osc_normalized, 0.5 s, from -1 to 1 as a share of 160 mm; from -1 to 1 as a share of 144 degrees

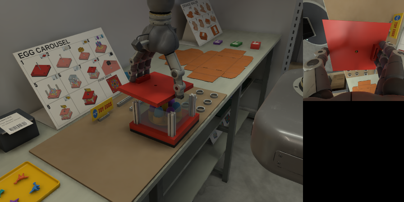R 495 -60 997, 8 -1 -100, 99 -14 8, 141, tips 0 -83 178, 30 80 179, 0 81 180, -30 81 180. Base. Camera 87 510 1314, 53 -70 -48, -81 -59 -4

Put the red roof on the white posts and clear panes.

[-0.032, -0.219, -0.108, -0.001, -0.002, 0.055, -0.66, 0.000, 0.000, 0.000, 0.000, 0.000, 0.000, 0.000, 0.000, 0.000, 0.000, 0.000, 0.000, 0.000, 0.000, 0.000]
